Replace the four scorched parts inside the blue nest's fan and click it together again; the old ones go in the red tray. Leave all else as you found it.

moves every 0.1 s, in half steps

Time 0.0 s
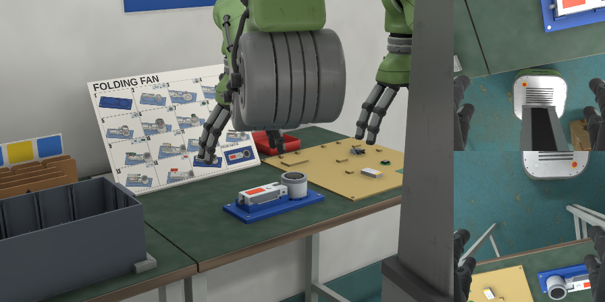C518 R579580514500600500406500465126t518426647i518574647m482574647r482426647e608545448 L504588514500600500594500535126t518574647i518426647m482426647r482574647e511545440

R500498497 L500498497
R500504497 L500504497
R500518497e500520500 L500518497e500520500
R500536497e500538500 L502536499e500536500
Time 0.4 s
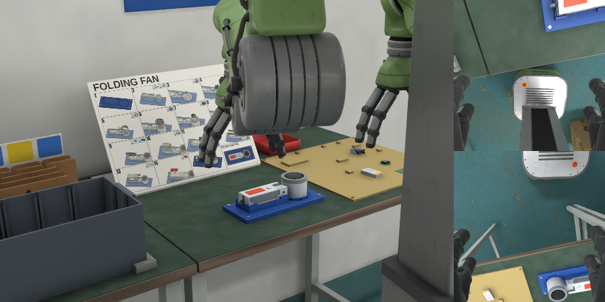C518 R579582514500600500406500465126t518426647i518574647m482574647r482426647e608547448 L504590514500600500594500535126t518574647i518426647m482426647r482574647e511546440

R500548497e500548500 L502548499e500546500
R500548500e500548500 L500546500e500546500
R502542499e500542500 L499542498e500544500
R500528497e500530500 L500528497e500534500
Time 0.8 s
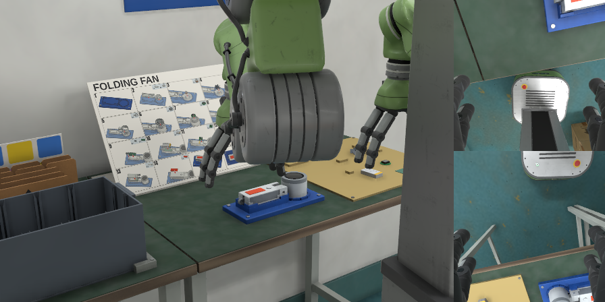C518 R579593514500600500406500465126t518426647i518574647m482574647r482426647e608557448 L504600514500600500594500535126t518574647i518426647m482426647r482574647e511556440

hold
hold
hold
hold
hold
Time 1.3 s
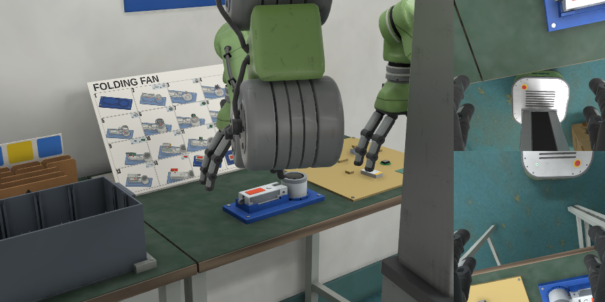C518 R579593514500600500406500465126t518426647i518574647m482574647r482426647e608558448 L504601514500600500594500535126t518574647i518426647m482426647r482574647e511558440

B502496504
B507487515
B515476529
B522465542
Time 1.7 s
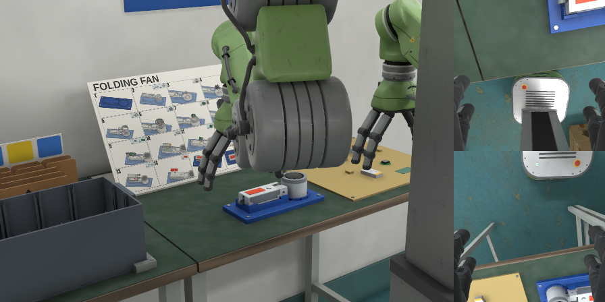C518 R577593517500600500408500461126t518426647i518574647m482574647r482426647e610558454 L503601514500600500592499539126t518574647i518426647m482426647r482574647e513558442

B528456552
B532449560
B535446564
B535445566
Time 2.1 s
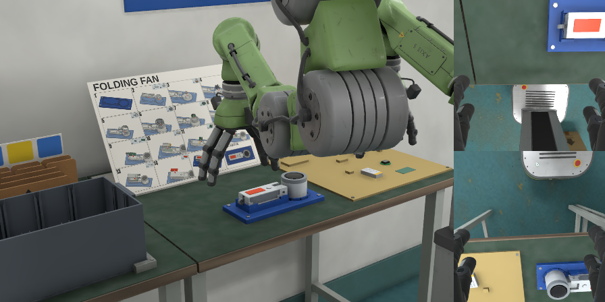C518 R575593539500600500416500446126t518426647i518574647m482574647r482426647e617558480 L503601524500600500584500554126t518574647i518426647m482426647r482574647e524558452

B534448564
B531452558
B526459550
B520467540
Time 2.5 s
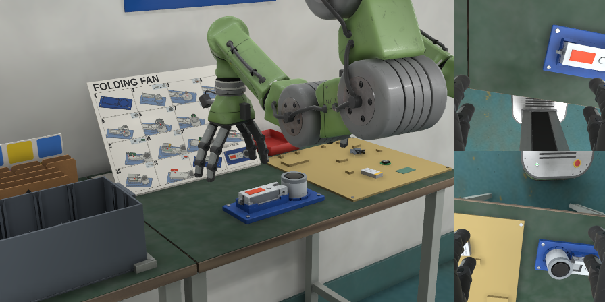C518 R568594559500600499426500433126t518426647i518574647m482574647r482426647e619558508 L499601532500600499574500567126t518574647i518426647m482426647r482574647e532558465

B513478527
B506489512
hold
hold
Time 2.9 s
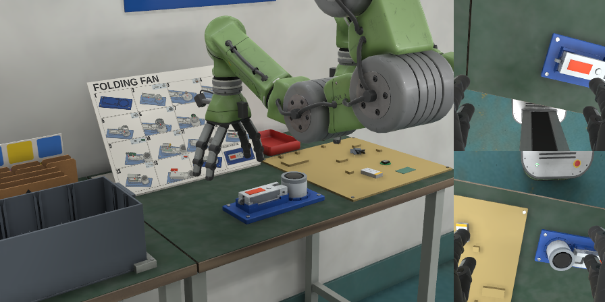C518 R566594564500600499429500429126t518426647i518574647m482574647r482426647e620558516 L498601533500600500571500571126t518574647i518426647m482426647r482574647e535558468

hold
hold
hold
hold
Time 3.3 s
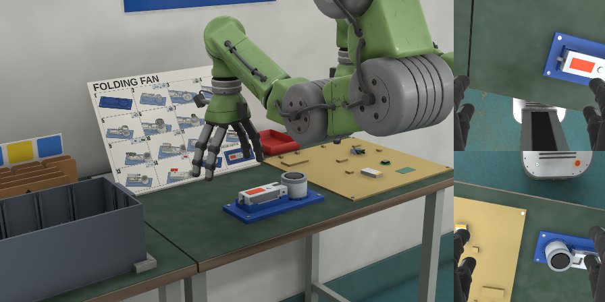C518 R565593563500600500429500429126t518426647i518574647m482574647r482426647e619558516 L498601533500600500571500571126t518574647i518426647m482426647r482574647e535558468

hold
hold
hold
R497502503501484502500t500504500i500496500m500496500r500504500 L502498499499482498500t500495500i500505500m500505500r500495500
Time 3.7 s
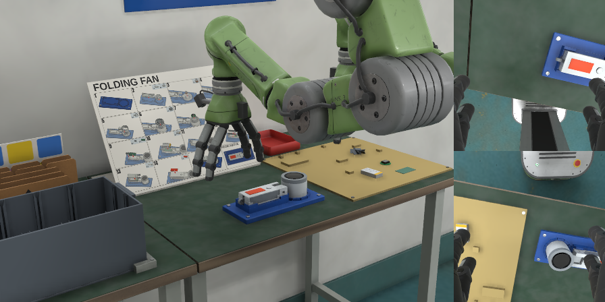C518 R566593564500600500429500429126t518426647i518574647m482574647r482426647e619558516 L498601533500600500571500571126t518574647i518426647m482426647r482574647e535558468

R492504512501466502500t500510500i500490500m500490500r500510500 L505498503499462496500t500490500i500510500m500510500r500490500
R486508524503444503500t500512500i500489500m500489500r500511500 L508496506496436493500t500488500i500512500m500512500r500488500
R482510531502426506500t500510500i500489500m500489500r500511500e480512517 L512496508497414490500t500490500i500511500m500511500r500489500e495498509
R478512536502412506500t500507500i500489500m500489500r500511500e477512522 L512496508498400488500t500493500i500511500m500511500r500489500e497494505
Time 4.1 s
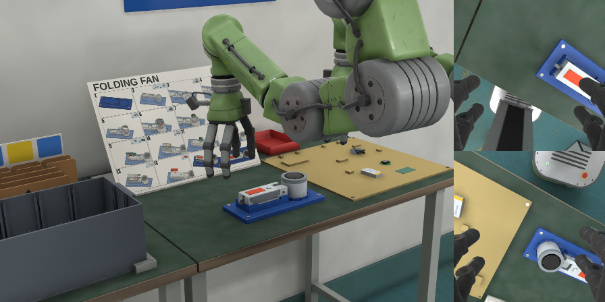C518 R563595568498600500460499408107t518439647i518562647m482562647r482438647e616560518 L499601534505600499535499594106t518561647i518439647m482439647r482561647e533558470

R477512538502406506500t500505500i500489500m500489500r500511500e474510525 L514496507498396488500t500495500i500511500m500511500r500489500e497494500
R475514536501404507500t500505500i500489500m500489500r500511500 L516496510500394487500t500495500i500511500m500511500r500489500
R471518534501406507500t500506500i500489500m500489500r500511500e484498516 L521506519503400487500t500494500i500511500m500511500r500489500e500528497
R457528523501418507500t500507500i500490500m500490500r500510500 L537526545502428490500t500493500i500511500m500511500r500489500
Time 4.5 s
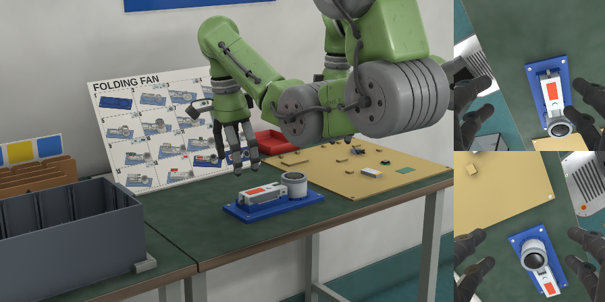C518 R557599576494600497527499404087t518446647i518549647m482549647r482452647e611560524 L503601537513599506462499592086t518554647i518452647m482452647r482548647e533560470

R441540505499436506500t500508500i500496500m500496500r500504500 L552546569501460494500t500492500i500511500m500511500r500489500
R432550487500464503500t500509500i500497500m500497500r500503500 L558558579502484499500t500491500i500512500m500512500r500488500
R431552474t500502500i500493499m500493499r500507499 L555558579t500491500i500505500m500505500r500495500
R444542471t500519497i500466492m500466492r500534492 L546546561t500491500i500505500m500505500r500495500
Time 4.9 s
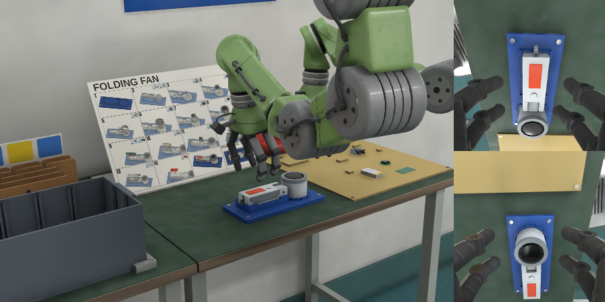C518 R544609575493600494555499416071t518455647i518542647m482542647r482458647e605563529 L514612553514599508446501584063t518544647i518464647m482464647r482536647e534568478

R461528475t500501500i500500499m500500499r500500499 L530530540t500491500
R482512484t500501500i500508501m500508501r500492501 L517514517t500495499i500510498m500510498r500490498
R495502491 Lt500478495i500534489m500534489r500466489
Ri500508501m500508501 L502498499t500497500i500499500m500499500r500501500
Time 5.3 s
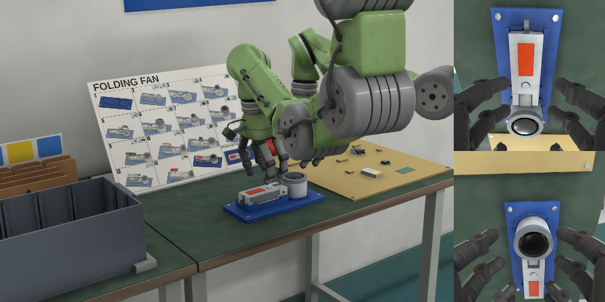C518 R539612572493600495554500416064t518459647i518539647m482539647r482461647e603566529 L518616558513599509446500584039t518532646i518476645m482476645r482524645e534569481

Li500491502m500491502r500509502
hold
L500500500500498500500
hold
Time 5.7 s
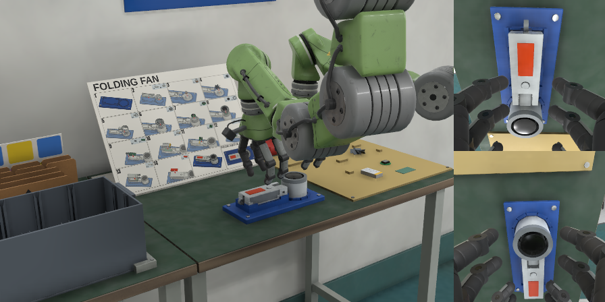C518 R539612572493600495554500416067t518459647i518542647m482542647r482459647e603566529 L518616559514599509445500584048t518533647i518468646m482468646r482532646e534569481

R496508493 L506504498500500500500
R487524482 L514512501i500499500m500499500
R482536478 L521524503
R487544485502500499500 L524532506
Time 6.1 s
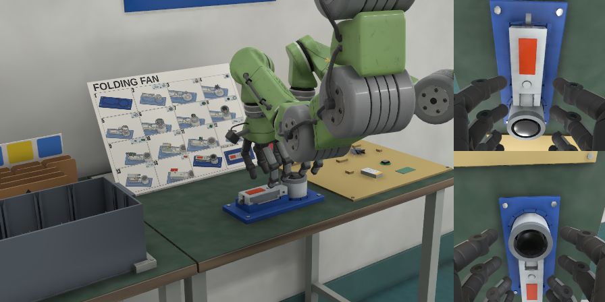C518 R536617569493600495554500416067t518459647i518542647m482542647r482459647e603568528 L520619559514599509445500584049t518533647i518467646m482467646r482532646e535570481

R494536492503500497500 L518536503
R499518496 L508532501
L503524500
hold
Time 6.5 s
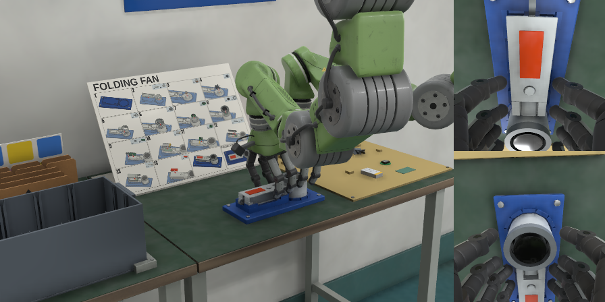C518 R535622568494600496554500416067t518459647i518542647m482542647r482459647e602570528 L523625560514599509445500584050t518533647i518467646m482467646r482532646e536573481

hold
L500498497
hold
hold
hold
R500498497 L500498497
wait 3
R502498499t500505500i500495500m500495500r500505500 Lt500495500i500505500m500505500r500495500
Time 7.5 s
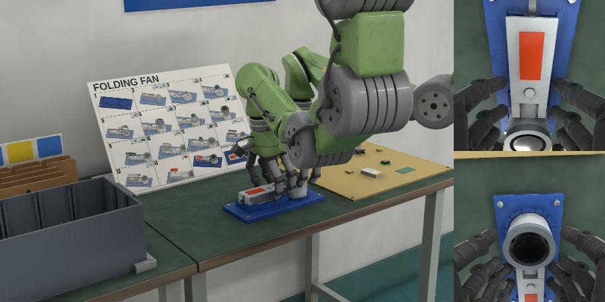C518 R535622568494600496554500416067t518459647i518542647m482542647r482459647e603570528 L522626560514599509445500584050t518533647i518467646m482467646r482532646e536573481

hold
Rt500505500i500495500m500495500r500505500 Lt500495500i500505500m500505500r500495500
Rt500505500i500495500m500495500r500505500 Lt500495500i500505500m500505500r500495500
Rt500505500i500495500m500495500r500505500 Lt500495500i500505500m500505500r500495500
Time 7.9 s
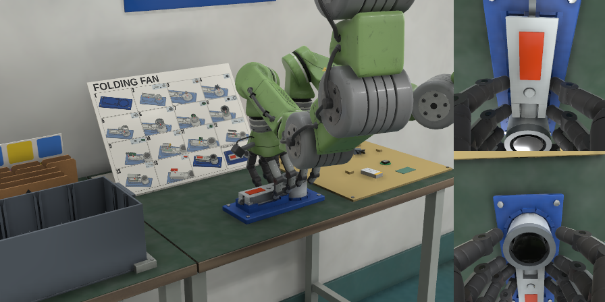C518 R535622568494600496554500416057t518464647i518537647m482537647r482463647e603570528 L522626560514599509445500584040t518528647i518472646m482472646r482528646e536573481

Rt500505500i500495500m500495500r500505500 Lt500495500i500505500m500505500r500499500
Rt500505500i500495500m500495500r500505500 Lt500499500i500505500m500499500r500501500
Rt500506500i500495500m500495500r500505500 Lt500492498i500511497m500511497r500488497
Rt500501500i500499500m500499500r500501500 Lt500477491i500530487m500532487r500467486
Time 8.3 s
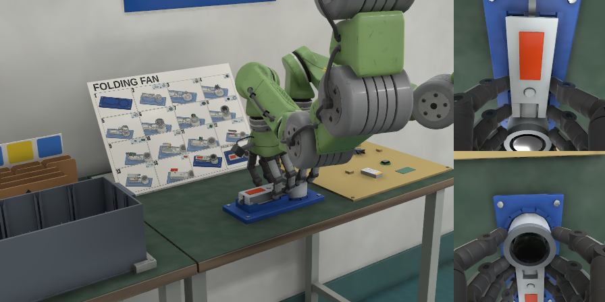C518 R535622568494600496554500416047t518469647i518532647m482532647r482468647e603570528 L522626560514599509445500584033t518525647i518476647m482474647r482527647e536573481

Rt500515496i500478494m500478494r500521494 Lt500465482i500545473m500547473r500452473
Rt500529488i500459482m500459482r500540482 L502498499t500463480i500548469m500550469r500450469
Rt500539481i500448471m500448471r500552471
Rr500550472
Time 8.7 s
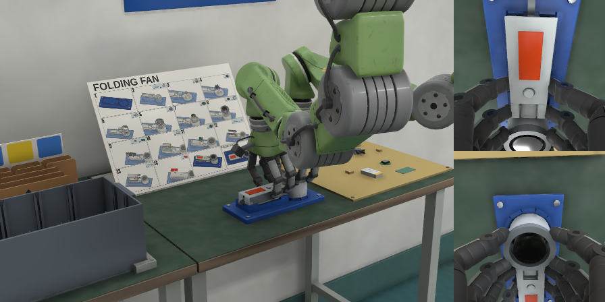C518 R536622568494600496554500416041t520472646i518529646m482529646r482472646e603570528 L522626560514599509445500584029t518522646i518477646m482475646r482524646e536573481

Rt499536483 Lt500465481
Rr500548473
Rt498534484
hold
R500496497 L502500496
R500492497 L502504496
R502488499 L500508497
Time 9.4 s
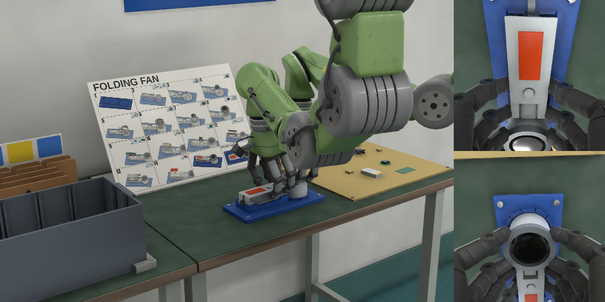C518 R535621568494600496554500416040t521473645i518529646m482529646r482472646e603570528 L523626560514599509445500584029t518522646i518477646m482475646r482524646e536573481

R502486499 L502510496
R503488497 L502512496
R502492499 L500516497
R500492500 L500516497
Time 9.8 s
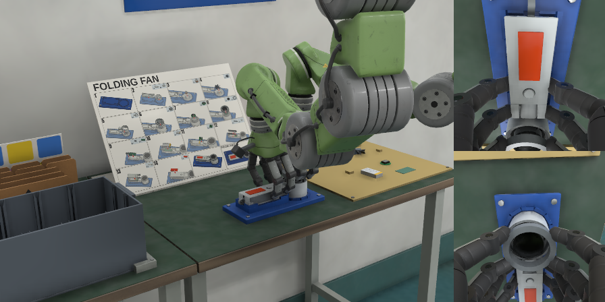C518 R536619568494600496554500416040t521473645i518529646m482529646r482472645e602569528 L523626560513599510445499584029t518522646i518477645m482475646r482524646e536573481

hold
Rt497534484i501450473m501451473r501548474
Ri501450472m501451473r501548473 L502516496
Ri501450472m501451473r501548473
Ri501450472m501451473r501548473
Ri501450473m501451473r501548474
R500500500i502450473m502451473r502548474
Ri502450472m502451473r502548473
Ri502450472m502451473r502548473
Ri502450472m502451473r502548474
Ri502450472m502451473r502548474
R500498503i502450472m502451473r502548474
